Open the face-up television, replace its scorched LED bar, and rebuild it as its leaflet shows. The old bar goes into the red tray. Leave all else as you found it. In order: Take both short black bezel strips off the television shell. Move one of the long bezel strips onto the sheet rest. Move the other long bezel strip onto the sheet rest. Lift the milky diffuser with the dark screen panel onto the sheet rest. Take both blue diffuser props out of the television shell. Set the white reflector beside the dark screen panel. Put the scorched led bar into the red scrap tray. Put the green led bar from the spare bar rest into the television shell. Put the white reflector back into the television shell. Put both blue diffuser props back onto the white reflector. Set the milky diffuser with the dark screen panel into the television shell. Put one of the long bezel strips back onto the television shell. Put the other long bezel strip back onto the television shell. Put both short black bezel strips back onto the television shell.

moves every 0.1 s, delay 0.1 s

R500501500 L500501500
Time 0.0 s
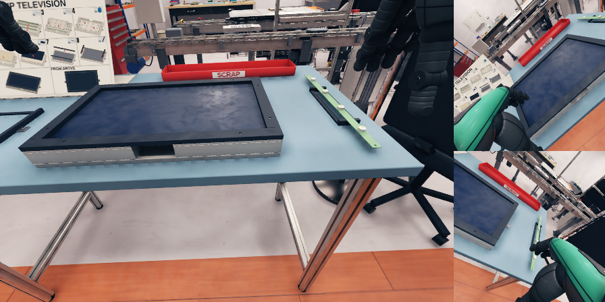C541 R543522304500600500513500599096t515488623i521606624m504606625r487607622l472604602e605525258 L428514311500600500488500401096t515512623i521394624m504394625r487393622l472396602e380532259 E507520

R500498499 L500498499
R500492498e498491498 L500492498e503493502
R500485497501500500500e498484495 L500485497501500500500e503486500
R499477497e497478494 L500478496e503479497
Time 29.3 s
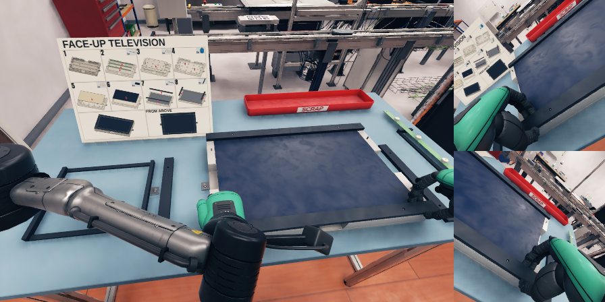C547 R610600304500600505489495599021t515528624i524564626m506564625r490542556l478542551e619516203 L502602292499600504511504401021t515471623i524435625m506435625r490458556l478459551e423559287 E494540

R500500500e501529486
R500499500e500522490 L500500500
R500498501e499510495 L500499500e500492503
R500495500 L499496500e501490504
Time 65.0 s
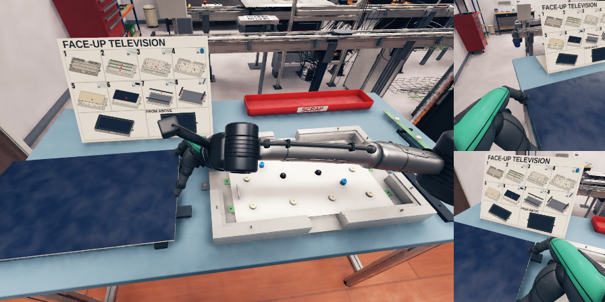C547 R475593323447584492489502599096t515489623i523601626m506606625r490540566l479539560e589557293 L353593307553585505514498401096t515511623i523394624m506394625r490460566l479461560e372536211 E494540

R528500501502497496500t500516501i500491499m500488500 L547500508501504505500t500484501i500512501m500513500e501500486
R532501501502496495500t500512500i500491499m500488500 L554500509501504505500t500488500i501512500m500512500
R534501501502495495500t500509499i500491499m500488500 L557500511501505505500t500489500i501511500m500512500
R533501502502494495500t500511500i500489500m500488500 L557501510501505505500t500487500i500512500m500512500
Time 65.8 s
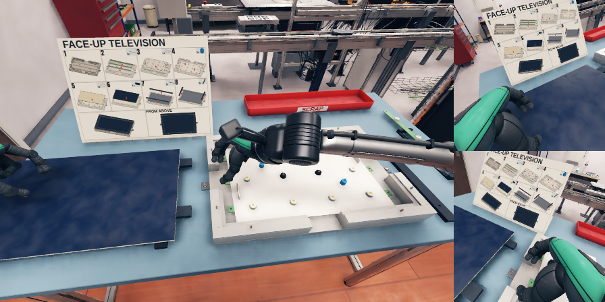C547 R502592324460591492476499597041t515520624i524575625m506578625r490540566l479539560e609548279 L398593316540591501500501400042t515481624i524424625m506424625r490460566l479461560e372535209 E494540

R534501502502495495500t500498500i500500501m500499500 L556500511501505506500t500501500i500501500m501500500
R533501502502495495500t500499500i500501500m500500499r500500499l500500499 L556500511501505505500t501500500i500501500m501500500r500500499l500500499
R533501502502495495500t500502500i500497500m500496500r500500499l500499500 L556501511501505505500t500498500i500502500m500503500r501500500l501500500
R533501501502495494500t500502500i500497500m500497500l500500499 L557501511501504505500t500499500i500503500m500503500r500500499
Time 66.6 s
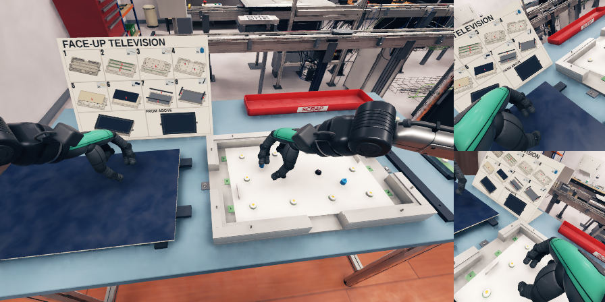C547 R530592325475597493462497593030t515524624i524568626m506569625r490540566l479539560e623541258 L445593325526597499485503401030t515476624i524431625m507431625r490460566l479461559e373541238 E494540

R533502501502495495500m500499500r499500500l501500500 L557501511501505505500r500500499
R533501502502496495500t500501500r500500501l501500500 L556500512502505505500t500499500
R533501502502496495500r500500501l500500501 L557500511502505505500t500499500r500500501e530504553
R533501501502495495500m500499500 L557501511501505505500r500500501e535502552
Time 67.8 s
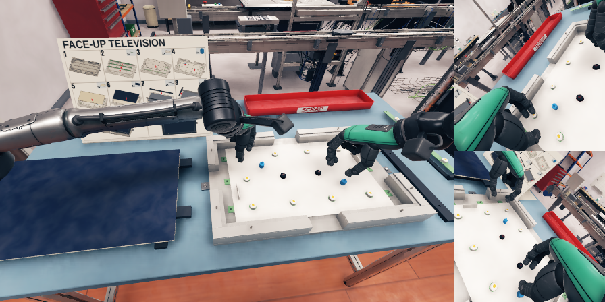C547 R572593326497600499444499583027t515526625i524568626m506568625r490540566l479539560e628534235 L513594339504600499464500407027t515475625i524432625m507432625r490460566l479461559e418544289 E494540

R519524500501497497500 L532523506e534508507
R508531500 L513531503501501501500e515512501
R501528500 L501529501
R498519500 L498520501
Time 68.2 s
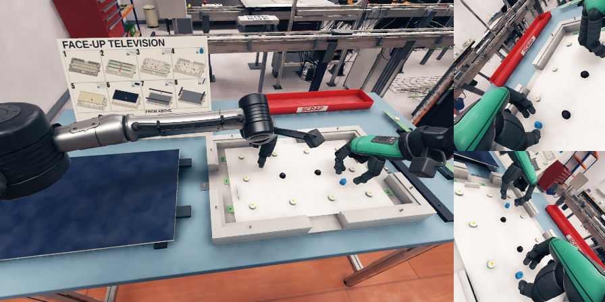C547 R578603326500600500441500581027t515526625i524568626m506568625r490540566l479539560e628534234 L525604341499600500461499408027t515475625i524432625m507432625r490460566l479461559e434548292 E494540

R499510499 L499510500
hold
hold
hold
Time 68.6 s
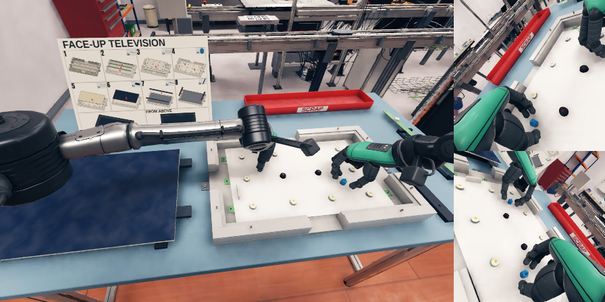C547 R578606326500600500441500581027t515526625i524568626m506568625r490540566l479539560e628534235 L524607341500600500461500408027t515475625i524432625m507432625r490460566l479461559e434550292 E494540

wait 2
R500503500 L500504500
R500506500t500503500i500497500m500497500 L500506500t500497500i500503500m500503500
Rt500505500i500494500m500495500 Lt500495500i500505500m500505500
R500503500t500505500 Lt500495500i500505500m500505500
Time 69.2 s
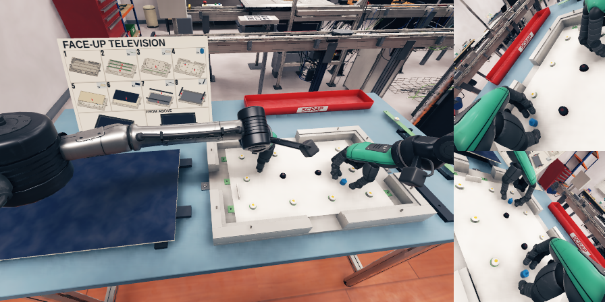C547 R578607326500600500441500581025t515527625i524566626m506567625r490540566l479539560e628534235 L524608341500600500461500408025t515473625i524434626m507433625r490460566l479461559e434550292 E494540

Rt500505500i500494500m500495500 L500501500500500499500t500495500i500506500m500505500
R500501500t500505500i500494500m500495500 Lt500495500i500505500m500505500
Rt500505500i500494500m500495500 Lt500495500i500506500m500505500
Rt500505500i500494500m500495500 Lt500495500i500506500m500505500
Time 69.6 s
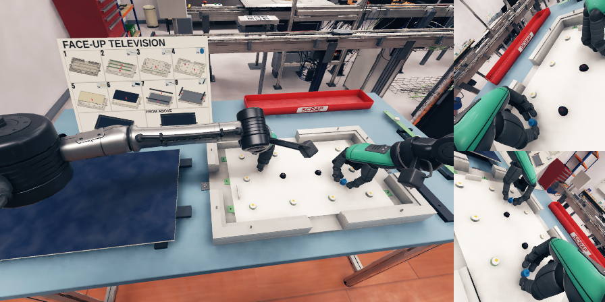C547 R578607326500600500441500581013t515532625i524560626m506561625r490540566l479539560e628534235 L524608341500600500461500408014t515468625i524440626m507439625r490460566l479461559e434551292 E494540

Rt500500499i500494500m500495500 Lt500499500i500506500m500505500
Rt500500499i500499499m500495500 Li500506500m500501500
Rt500502499i499498499m500499500 Lt500494498i499503499m499503498
Rt501511497i499494497m500498498r500500499l500500499 Lt501485495i498505497m499506496r500500497l500500498
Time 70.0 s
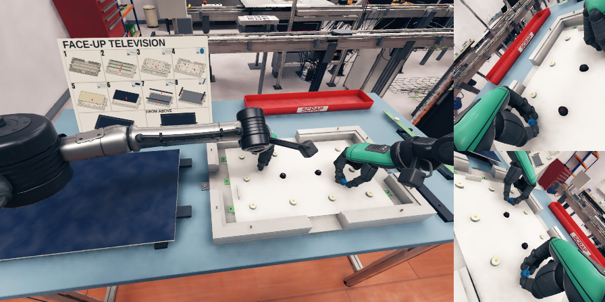C547 R578607326500600500441500581008t515533624i524556626m506555626r490540566l479539560e628534235 L525608341501600500461500408008t515467625i524446626m507442626r490460566l479461559e434551292 E494540

Rt501518495i498490497m500495497r500500497l501500497 Lt501483495i498505497m499507497
Rm500494497 Lt501484495l501500497
Rr500500497 Li499506497r500500497
Rr500500497l501500497 Ll501499497
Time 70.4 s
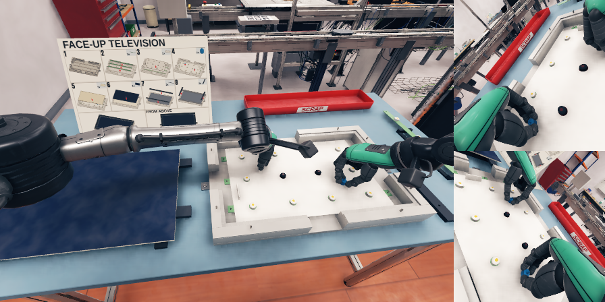C547 R578607326500600500441500581005t515535624i525555626m506556625r490540564l479539557e628534236 L524608341500600500461500408005t515464624i524445625m506443625r490460564l479461557e434551292 E494540

Lt501486495m500507497r500500497
Rr500500497
Rr500500497l500500498 Li498506498r500500497l500500498
R500500500 L500499500l500500498
R500497500 L500498500r500499497
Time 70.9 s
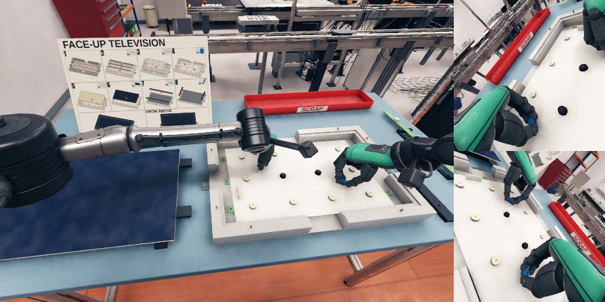C547 R578607326500600500441500581005t515535624i524555626m507556625r490540559l479539554e628534235 L524608341500600500461500408005t515464624i524446625m506443625r491460559l479460553e434551292 E494540

R500493500m499494497r500501498l500501498 L500493500t501485495l500499499
R500487500t502516495i497490496m499493496 L500487499t501483494i498508497m500508496l500499499
R504478501500501500500t502514495i497491496 L497477498500499500500t502482494m500509496r499499499
R510473504500502500500m500494497r499501499l500501499 L493473497500498500500t502482493i498509496m500509495l500499499
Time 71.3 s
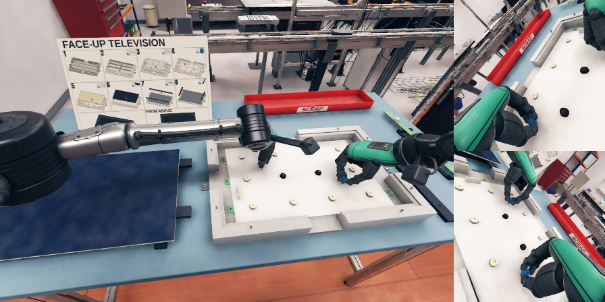C547 R579603326500600500441500581005t515536624i524555626m506555625r491541557l479540552e628534234 L524604341501600500461500408005t515464624i524445625m506443625r491459557l479459552e433548292 E494540

R525480512500505500500i498491497e500502495 L481480494500494500500r499499499e483486499
R540492519500508500500 L469491489500490500500t501482493r500499499e474490496
R549498523500510500500r500502499l500501500 L461499488500488500500t501481493i498509497m499510496r500498499
R551501523499511500500t502515495 L460501487499488500500
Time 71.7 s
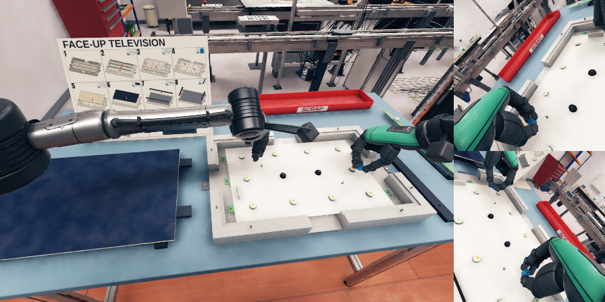C547 R591596332500600500448500586005t515536624i524555626m506555625r490541557l478541551e628534233 L515596338501600501470501404004t515463624i524446625m507443625r490458556l478458551e423545290 E494540

R550501523500511500500t503517494i497489496m500493497 L460501487499487501500
R550501523500510500500t503519493i497489495m499492496 L461501487499487501500
R551501524500510499500t503520493i497488495m499491496 L461502487500487501500e472496487
R551501524500511499500 L460502487500488500500m499511494e472496485
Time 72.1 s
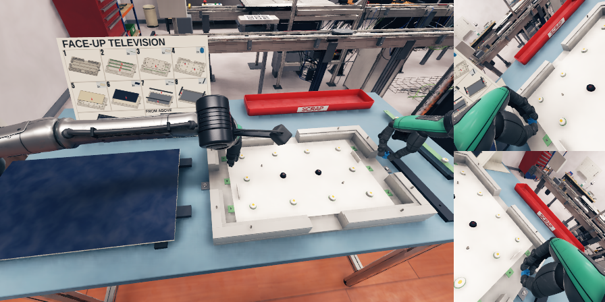C547 R612595341499600499462500592004t515536624i524554626m506555625r490543556l478542551e627535239 L499596332501600500488500401004t515463624i524446625m506442626r490457556l478458551e411545286 E494540

R550501523501511499500m500492496 L460502487499488500500e473497484
R549504522501510499500 L461506487499488500500e476499484
R543515520501509499500 L467517489499489501500
R534528516500507499500 L474529491499491501500
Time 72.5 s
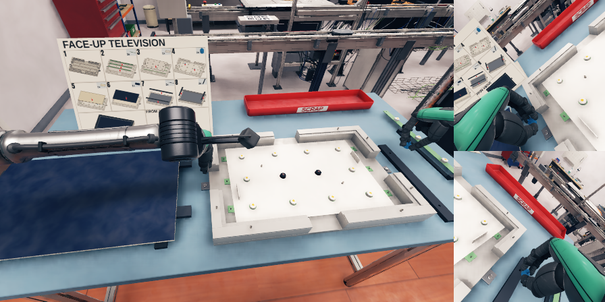C547 R633596351499600500476500597004t515536624i525554626m506555625r490543556l478542551e626538248 L483597327501600501506501400004t515463624i524446625m506443625r490457556l478458551e400545279 E494540

R520534509500504499500 L485533495
R508531504 L494530498
R501523500 L499523499
R499516499t503514495i497491496m500494497 L500517499
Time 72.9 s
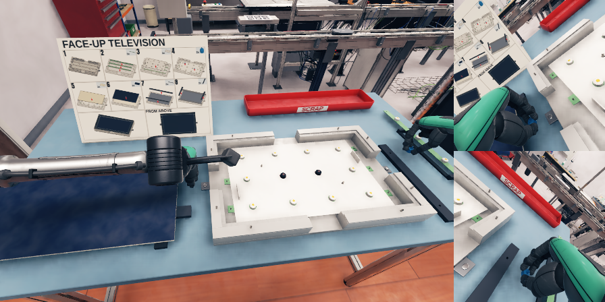C547 R640607354500600499481501598004t515536624i525554626m506555625r490543556l478542551e624540253 L477608325500600500511500401004t515463624i524446625m506443625r490457556l478458551e399550276 E494540

R500509499 L500509500
R500504500
Ri497491497
hold
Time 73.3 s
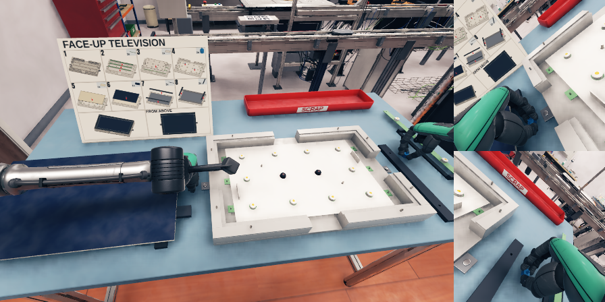C547 R640611354500600500481500598005t515536624i524555626m506555625r490543556l478542551e624541254 L477612325500600500511500401003t515463624i524446625m506443625r490457556l478458551e399552276 E494540

Rt502511497i498493498m500496498 Lt501486495i498507497m500508496
Rt500504499i500497499m500499499 Lt500495499i499502499m500503499
Rt500499500i500500499m500501500 L500501500t500501500i500499500m500499500
R500501500t500499500i500501499m500501500 Lt500501500i500499500m500499500
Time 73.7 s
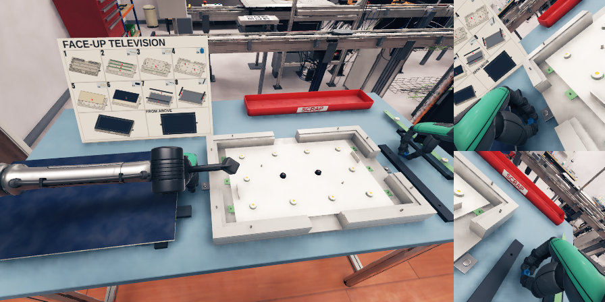C547 R640611354500600500481500598006t515535625i524555626m506556625r490543556l478542551e624541254 L477612325500600500511500401005t515464624i524445625m506442625r490457556l478458551e399552276 E494540

Rt500498500i500502500m500502500 L500501500t500502500i500499500m500498500
R500500500t500498500i500502500m500502500 Lt500502500i500498500m500498500
Rt500495500i500507500m500506500r500499501l500499501 L500500500t500505500i500493500m500494500r500501501l500501501
Rt500491499i500511499m500510500r500499502l500500503 Lt500511500i500486500m500489500r500501502l501502503
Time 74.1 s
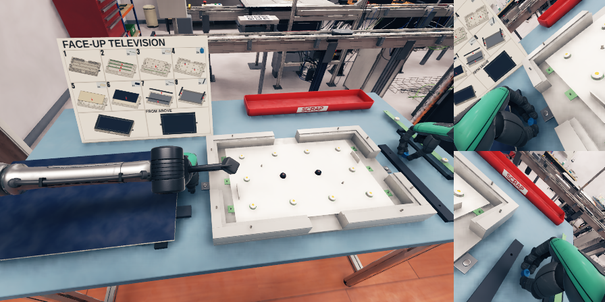C547 R640611354500600500481500598010t515533625i524558626m506558625r490543556l478542551e624541254 L477612325500600500511500401009t515466624i524444625m506440625r490457556l478458551e399552276 E494540

R500500500t500494500r500498506l501498505 Lt500509500i500489500m500492500r500502506l500502505
Ri499505500r500499504l500499503 Lt500505500i500494500m500496500r500501504
Rr500497504l501498505 Lr500503504
Rr500498503 L500500500t500499500r500502503l500500502
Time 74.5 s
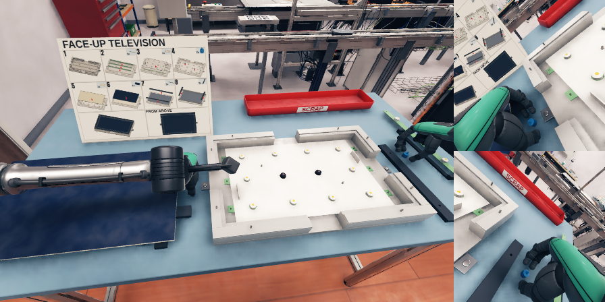C547 R640611354500600500481500598028t515525625i524568625m506568625r490541561l478540555e624541254 L477612325500600500511500401029t515475624i524431625m506431625r490459561l478461556e399551276 E494540

R500500500r500499503l501499503 Lr500501503
Rr500500502l500500502 Lr500500502l501500502
Lm501501500r500500502
Rr500501502 Lr500500502l501500502
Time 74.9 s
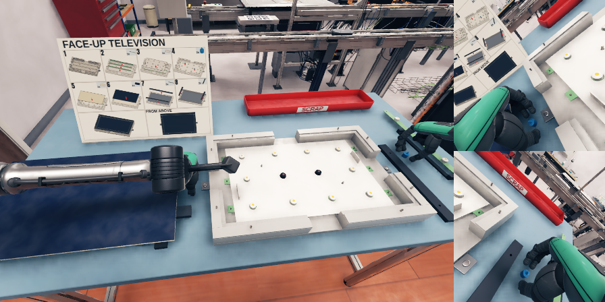C547 R640611354500600500481500598028t515525625i523568625m506568625r490539564l478539559e624541254 L477612325500600500511500401028t515474624i524432625m506432625r490461564l479461558e399551276 E494540

hold
R500499500 L500499499r500499501
R500487500 L500487499
R500472500t500504500i500497500m500498500 L500472500500501500500t500497500i500503500m500503500e498483502
R497460499500497500500t500504499i500499500m500499500 L502460500500503500500i499502500m500502500e497477502
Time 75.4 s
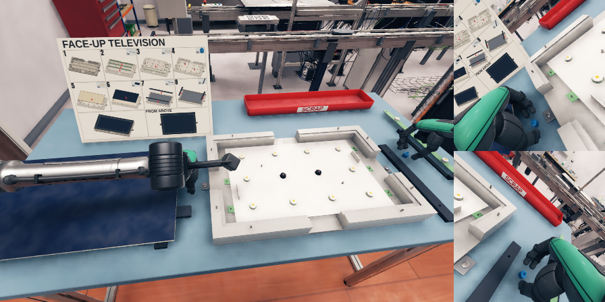C547 R640607354500600500481500598027t515525625i523568625m506568625r490540566l478539560e624540253 L477608325500600500511500401027t515474624i524432625m507432625r490460566l479461559e399551276 E494540

R493457499500494500500t501510498i500496499m500496499r500500499l501500498 L505456499500507500500t501490498i499505499m499505499r500500498l500500499e497477501
R488470498500489500500t500501500i500499500m500500501r500500501l501500500 L508470498500512500500t500498500i500501500m500501500r499500500l500501500
R484488497500484500500t500506498i500496499m500497499r500500499l500500499 L511488497500517500500t500492498i500505499m500504499r500500499l500500499
R481498498500481501500t499497501i500500501m500499501r500500501l500500501 L512499498500519500500t499503501i500500501m500499501r500500501l500500501
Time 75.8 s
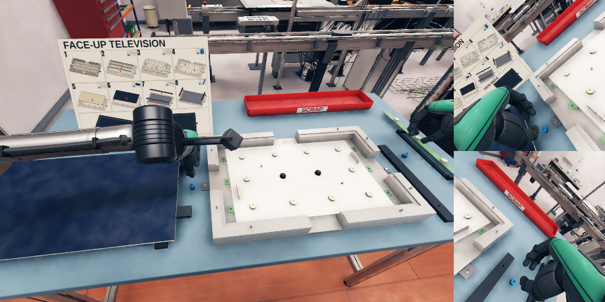C547 R636592353501600500466500594018t515532624i523564625m506566625r490540566l479539559e625538251 L481593325500600500495500400017t515468624i524436625m506436625r490460565l479461559e397543277 E494540

R481501498499481501500t500503499i500498499m500497499r500500499 L513501498500519500500
R481501497499482500500t500496501i500501500m500500501r500500501 L513501497499519500500
R481501497500482500500 L512501497500519500500
R481501497500482500500 L512501497500519500500
